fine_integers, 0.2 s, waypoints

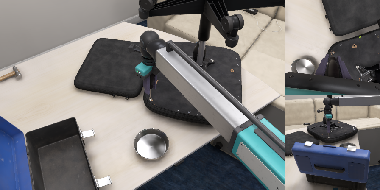R 931 -39 145, 0 0 -100, 28 -96 0, 32. Camera 239 413 1070, 56 -33 -76, -54 -84 -3
93067,-3856,14478,-31093,-4362,-35,3170

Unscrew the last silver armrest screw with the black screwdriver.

93075,-3940,13358,-28146,-13953,36,0
